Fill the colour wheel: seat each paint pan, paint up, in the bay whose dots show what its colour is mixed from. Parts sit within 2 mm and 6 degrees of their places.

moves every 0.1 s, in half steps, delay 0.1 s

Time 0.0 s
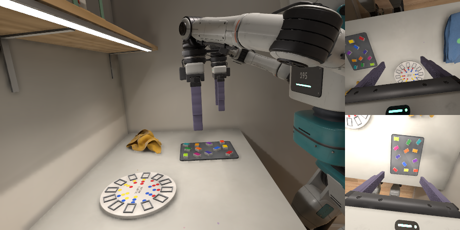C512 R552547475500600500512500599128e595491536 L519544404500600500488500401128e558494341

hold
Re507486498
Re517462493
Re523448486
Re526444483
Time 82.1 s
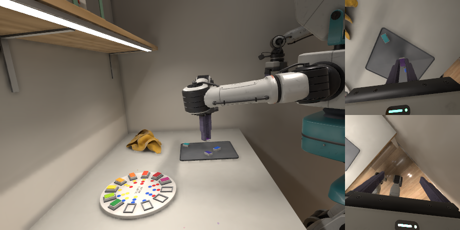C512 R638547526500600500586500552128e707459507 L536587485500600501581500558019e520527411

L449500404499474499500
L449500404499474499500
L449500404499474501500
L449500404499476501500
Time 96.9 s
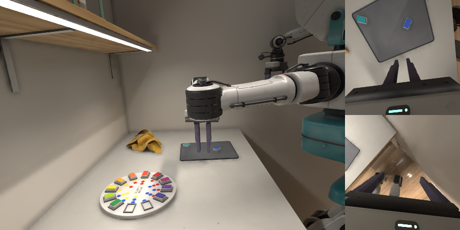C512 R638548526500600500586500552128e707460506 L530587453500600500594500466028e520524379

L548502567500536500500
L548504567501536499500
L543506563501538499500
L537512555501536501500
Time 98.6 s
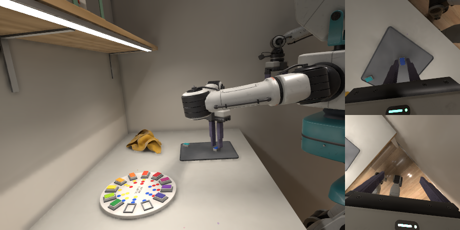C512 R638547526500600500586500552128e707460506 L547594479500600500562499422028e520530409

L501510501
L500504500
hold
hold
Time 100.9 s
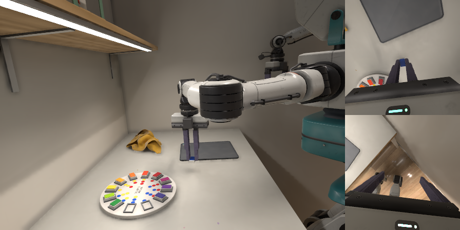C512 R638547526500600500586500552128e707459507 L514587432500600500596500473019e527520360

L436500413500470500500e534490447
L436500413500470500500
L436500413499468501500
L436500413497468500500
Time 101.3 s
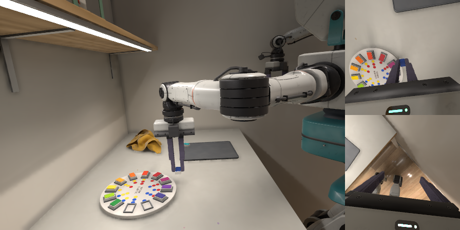C512 R638547526500600500586500552128e707460507 L500587413500600501600500496019e535517348

L437500414499470501500
L437500414499470501500e516500482
L439502416499470501500
L446506428499470501500
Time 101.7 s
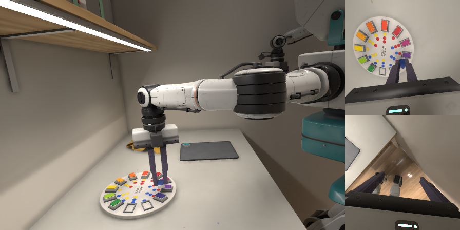C512 R638547526500600500586500552128e707460507 L486587394501600500598499520019e540516343

L458510441499472501500
L474508463499480501500
L486506482499488501500
L494506495
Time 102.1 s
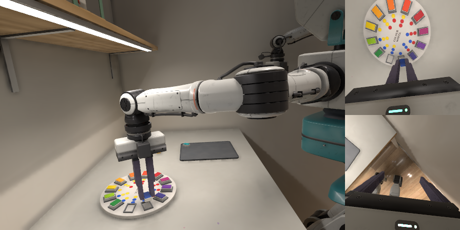C512 R638547526500600500586500552128e707460507 L478589382500600500593500538019e541515342

L500508500
hold
L500502500
hold
hold
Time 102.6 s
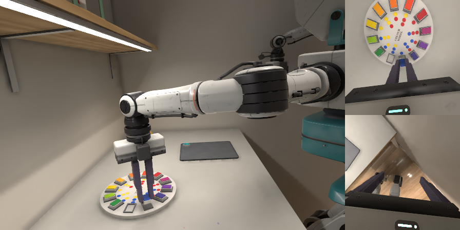C512 R638547526500600500586500552128e707460506 L477590382500600500592500539019e541515342

hold
L500508500
L499514501
L499516501
L500514500
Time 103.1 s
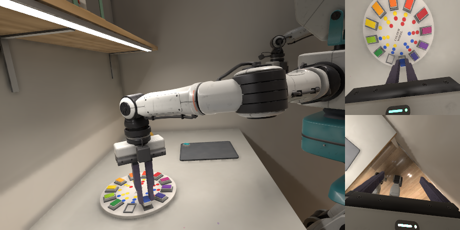C512 R638547526500600500586500552128e707460506 L477592382500600500592500539019e540515342

L500512500
L500510500
L500508500
hold
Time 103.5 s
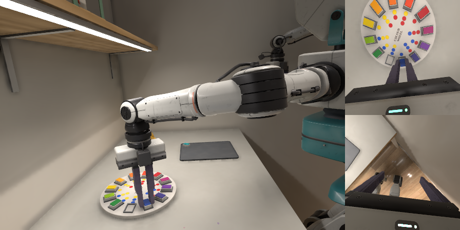C512 R638547526500600500586500552128e707460506 L477594382500600500592500539019e540515343

L500506500
hold
L500506500500498500510
L500504500500498500509
L500502500
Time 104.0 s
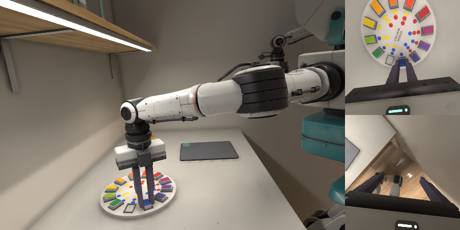C512 R638547526500600500586500552128e707460507 L477594382500600500592500540019e540515343

hold
L500498500
L500494500
L500490500
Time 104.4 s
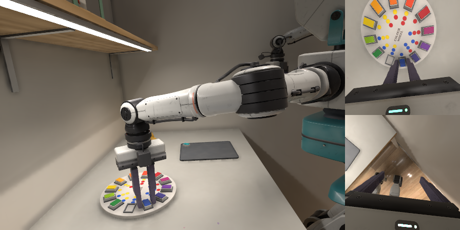C512 R638547526500600500586500552128e707460507 L477594382500600500592500540028e540515343

L500480500
L500468503
L504470514500498500500
L509478526500494500500
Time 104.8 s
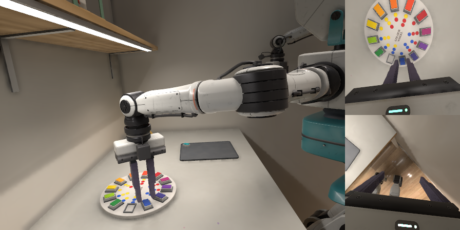C512 R638547526500600500586500552128e707460506 L477589383500600500592500540028e540515342

L517490550499492499500
L523496574500490500500
L526500588501488499500
L529500593501488499500
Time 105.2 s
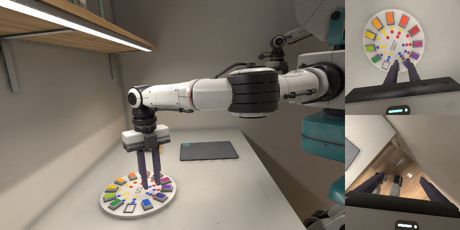C512 R638547526500600500586500552128e707460506 L481587396500600500589500546028e538515345

L529502596500490500500
L529500596500490500500
L532500596500490500500
L531500597500488500500
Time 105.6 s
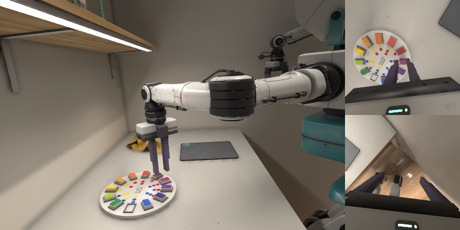C512 R638547526500600500586500552128e707460506 L488587417500600500585500553028e531518354

L529500596500488500500
L529500596501490499500
L531500595501490499500e471512568
L529500596501488501500e476504572
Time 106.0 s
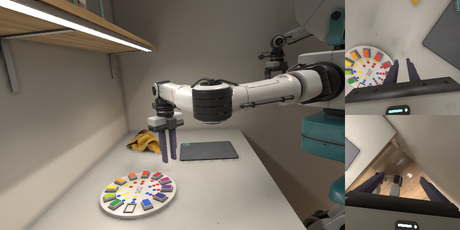C512 R638547526500600500586500552128e707460506 L495587439501600500580500560028e524522367

L529500596501488501500e480508576
L531502595500490500500
L529500596500490500500
L529498596501490501500
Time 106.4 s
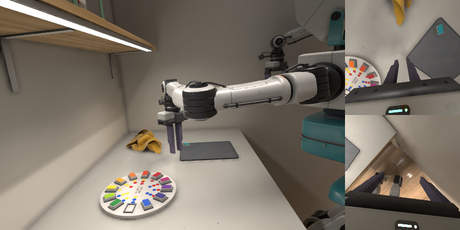C512 R638547526500600500586500552128e707460506 L501587460500600499574500567028e519524385

L531500595501490501500
L529502596500488500500
L529504596501488499500
L529506593503490500500
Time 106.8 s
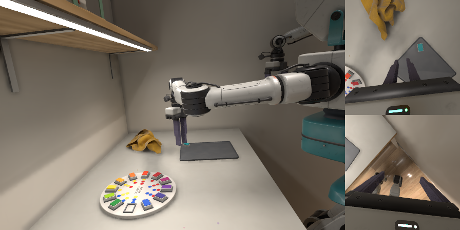C512 R638547526500600500586500552128e707460506 L508587481500600499568500573028e519526405

L526512579501490501500
L519518563501490501500
L511516539501492501500
L505512518
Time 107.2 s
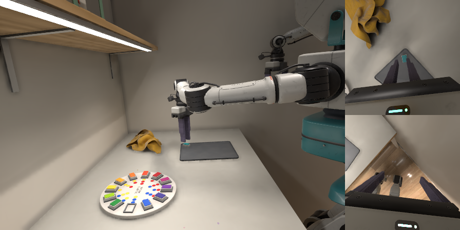C512 R638547526500600500586500552128e707460506 L513590497500600500562500578028e523528422

L502510507
L500508503
L500506500
hold
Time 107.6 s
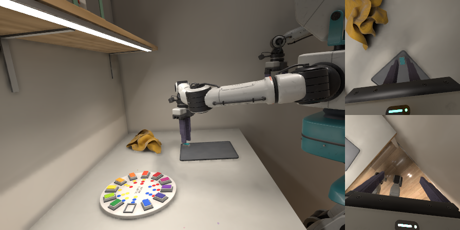C512 R638547526500600500586500552128e707460506 L514592499500600500562500579028e524528425

hold
hold
L500508500
L500516497
L500518497
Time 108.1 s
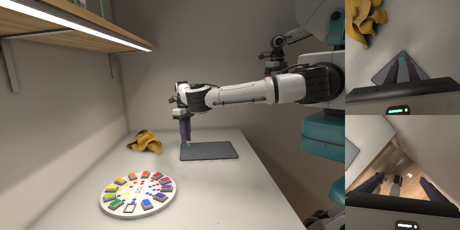C512 R638547526500600500586500552128e707460506 L514593499500600500562500579028e524529425

L500514500500500500486
hold
L500504500
L500502500
